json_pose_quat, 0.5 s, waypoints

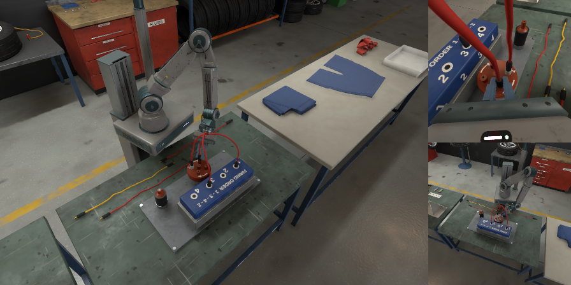R 378 -18 155, 18 -71 -69, -97 -26 1, 14. Base. Camera 873 -702 1117, -36 60 -71, 84 55 4
{"arm": {"position": [0.378, -0.018, 0.155], "rotation": [0.245, 0.729, -0.558, 0.312], "gripper": 0.014}, "base": [0.000, 0.000, 0.000]}

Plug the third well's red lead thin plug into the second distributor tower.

{"arm": {"position": [0.379, -0.017, 0.137], "rotation": [0.240, 0.730, -0.559, 0.312], "gripper": 0.000}, "base": [0.000, 0.000, -0.001]}
